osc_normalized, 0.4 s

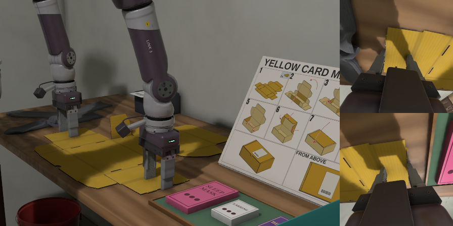R 463 -193 14, 0 5 -100, 2 -100 -5, 58. L 456 286 14, 1 -4 -100, 1 -100 4, 59. Base. Camera -161 -1139 475, 55 79 -26, 82 -57 -1

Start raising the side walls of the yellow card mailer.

[-0.016, -0.023, 0.000, 0.000, -0.003, -0.011, -0.19, 0.008, -0.017, 0.001, 0.001, 0.002, -0.009, -0.19, 0.000, 0.000, 0.000]
